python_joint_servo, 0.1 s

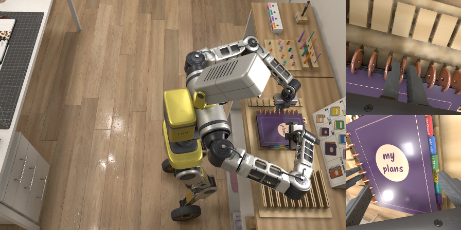R joints 87 39 -107 94 -77 45 59, 481 -76 902, 9 49 -87, -17 -85 -50, 106. L joints 86 20 -108 72 -87 70 132, 515 102 860, -1 0 -100, 98 -19 -1, 12. Torso joints 439. Base. Camera -236 -669 2310, 11 50 -86, 98 -19 1
right.servo_j([1.527, 0.675, -1.872, 1.642, -1.350, 0.777, 1.022])
right.gripper.move(0.106)
left.servo_j([1.499, 0.344, -1.890, 1.257, -1.525, 1.228, 2.300])
left.gripper.move(0.012)
torso.move(0.439)
base.move(0.000, 0.000, 0.000)

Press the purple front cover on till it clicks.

right.servo_j([1.633, 0.716, -1.862, 1.717, -1.329, 0.949, 0.928])
right.gripper.move(0.108)
left.servo_j([1.488, 0.324, -1.895, 1.248, -1.535, 1.221, 2.313])
